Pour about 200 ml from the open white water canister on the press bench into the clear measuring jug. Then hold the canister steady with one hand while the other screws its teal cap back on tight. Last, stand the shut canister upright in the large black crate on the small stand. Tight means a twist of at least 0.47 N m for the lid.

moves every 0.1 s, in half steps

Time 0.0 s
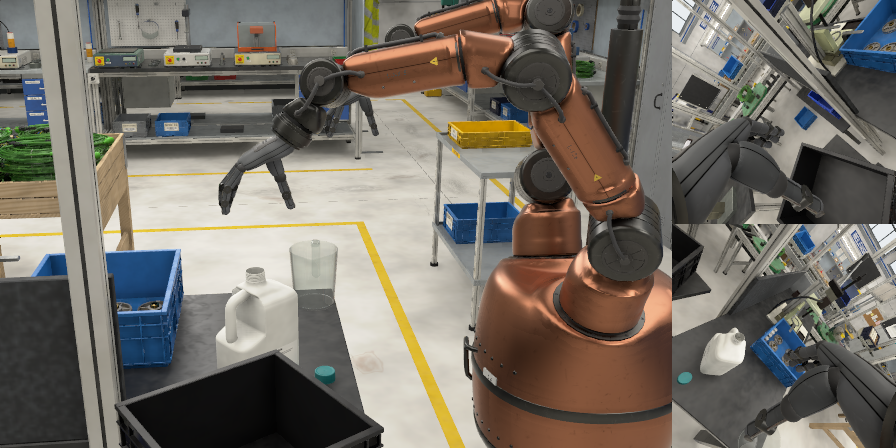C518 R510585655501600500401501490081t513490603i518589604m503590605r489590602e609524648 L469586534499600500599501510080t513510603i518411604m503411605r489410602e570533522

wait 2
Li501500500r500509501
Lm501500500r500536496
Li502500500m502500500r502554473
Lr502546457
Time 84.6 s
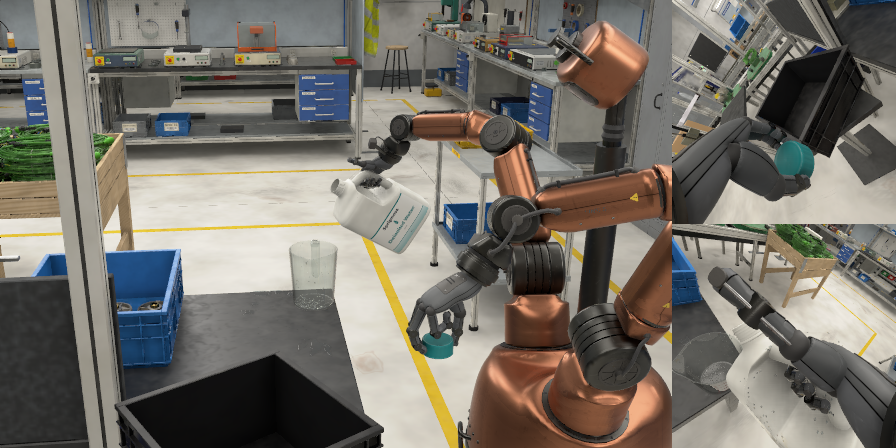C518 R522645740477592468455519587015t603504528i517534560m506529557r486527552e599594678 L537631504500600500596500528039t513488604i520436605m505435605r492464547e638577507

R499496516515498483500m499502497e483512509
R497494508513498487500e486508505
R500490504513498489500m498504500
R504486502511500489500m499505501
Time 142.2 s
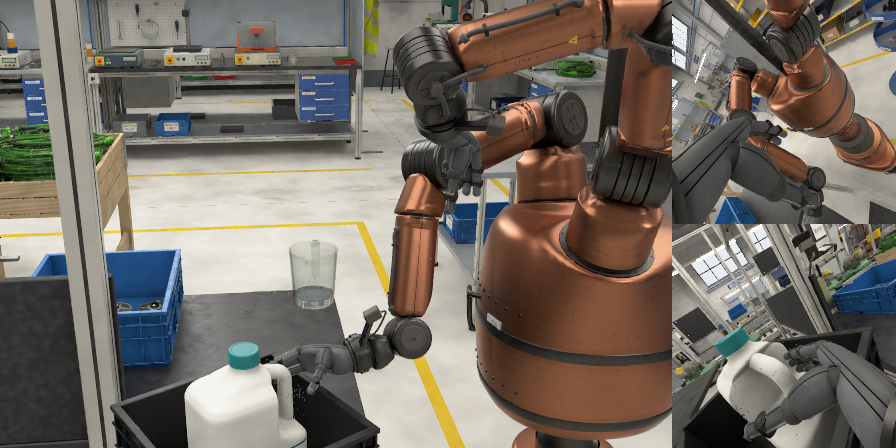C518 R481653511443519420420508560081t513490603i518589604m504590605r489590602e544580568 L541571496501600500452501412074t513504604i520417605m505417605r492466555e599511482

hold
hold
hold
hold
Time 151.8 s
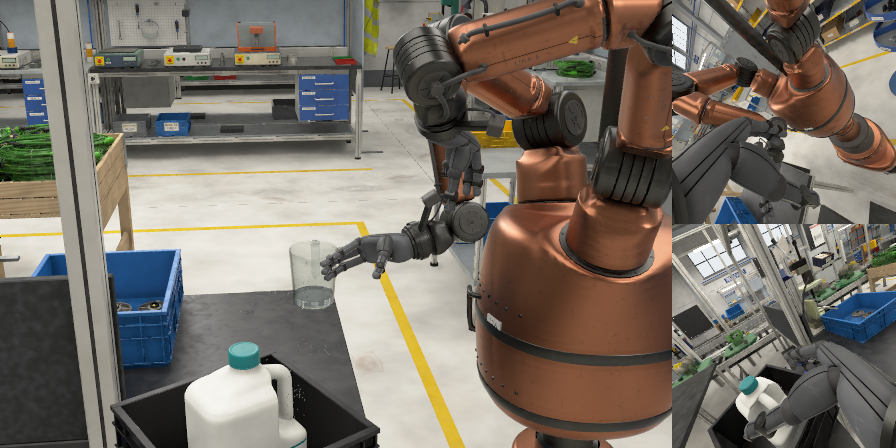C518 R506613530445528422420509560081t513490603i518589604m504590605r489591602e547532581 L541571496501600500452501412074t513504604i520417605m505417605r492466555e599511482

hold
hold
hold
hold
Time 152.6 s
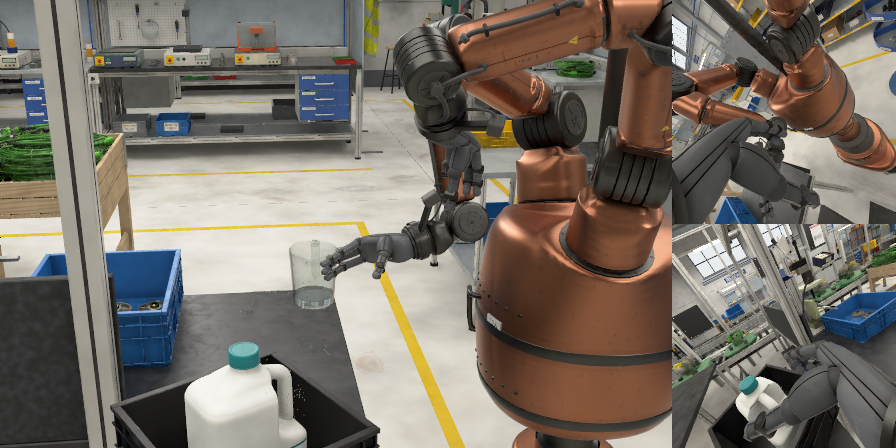C518 R506613530445528422420509560081t513490603i518589604m504590605r489591602e547532581 L541571496501600500452501412074t513504604i520417605m505417605r492466555e599511482

hold
hold
hold
hold
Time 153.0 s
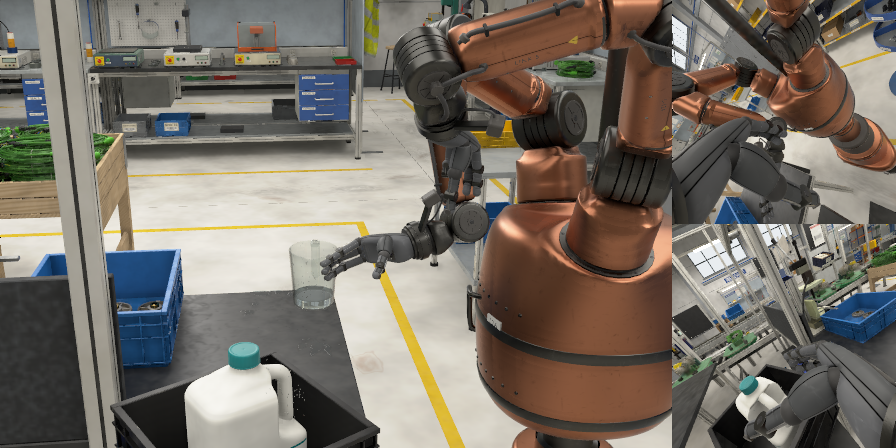C518 R506613530445528422420509560081t513490603i518589604m504590605r489591602e547532581 L541571496501600500452501412074t513504604i520417605m505417605r492466555e599511482

hold
hold
hold
hold
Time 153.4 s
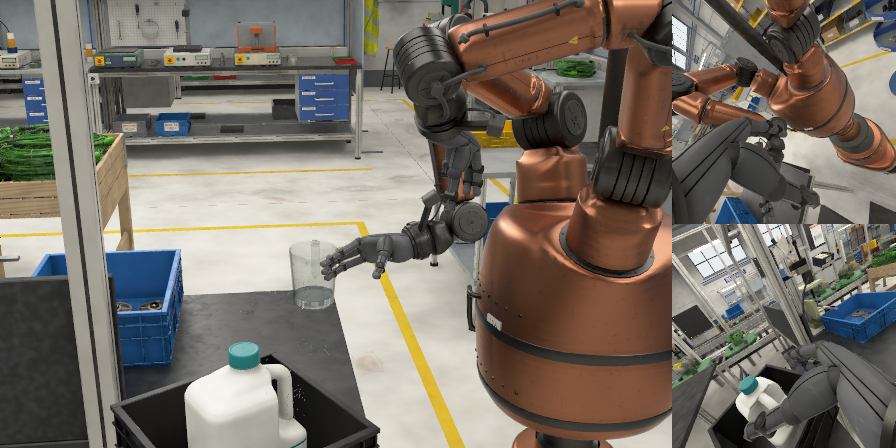C518 R506613530445528422420509560081t513490603i518589604m504590605r489591602e547532581 L541571496501600500452501412074t513504604i520417605m505417605r492466555e599511482

hold
hold
hold
hold
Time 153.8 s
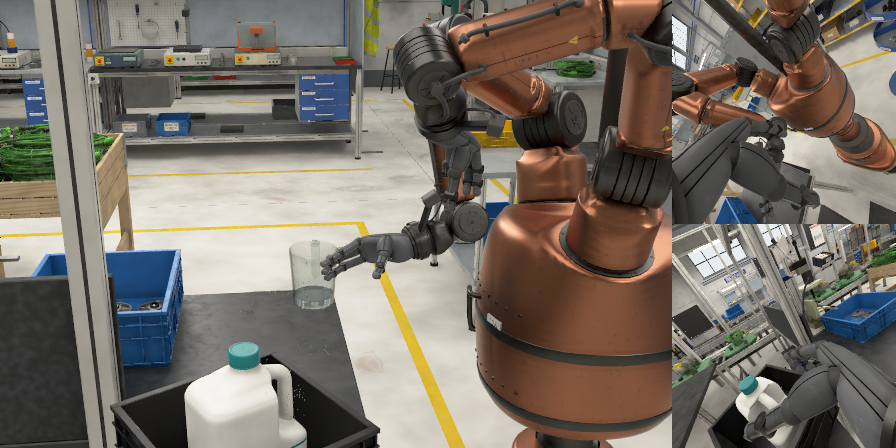C518 R506613530445528422420509560081t513490603i518589604m504590605r489591602e547532581 L541571496501600500452501412074t513504604i520417605m505417605r492466555e599511482

hold
hold
hold
hold
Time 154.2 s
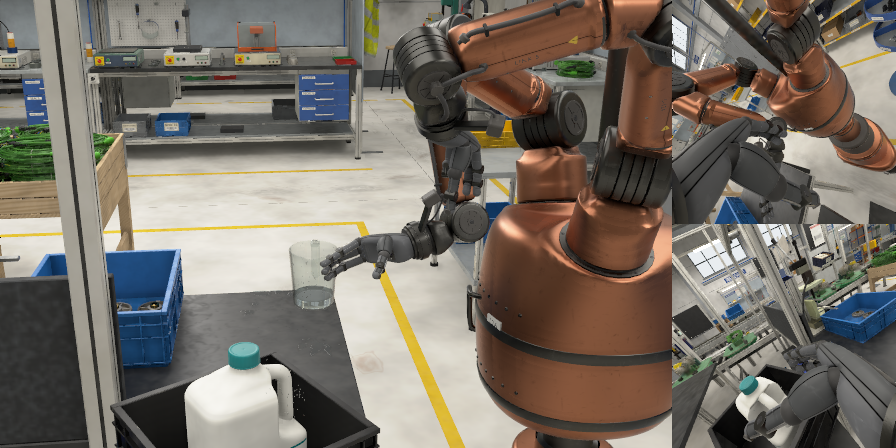C518 R506613530445528422420509560081t513490603i518589604m504590605r489591602e547532581 L541571496501600500452501412074t513504604i520417605m505417605r492466555e599511482

hold
hold
hold
hold
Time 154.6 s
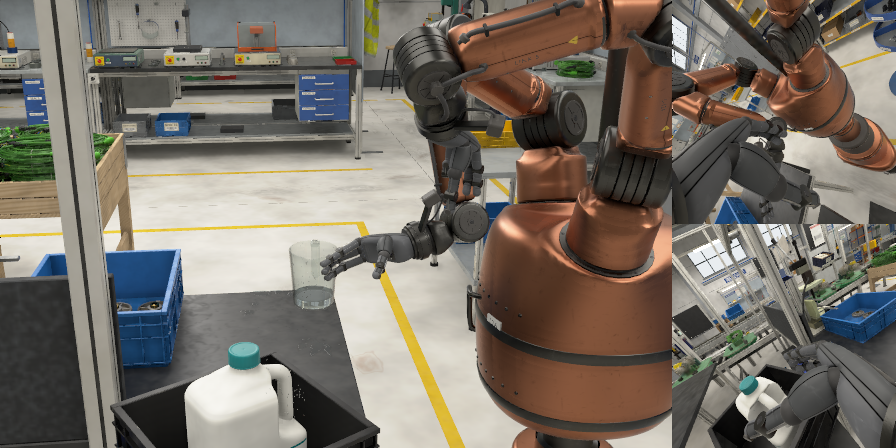C518 R506613530445528422420509560081t513490603i518589604m504590605r489591602e547532581 L541571496501600500452501412074t513504604i520417605m505417605r492466555e599511482

done
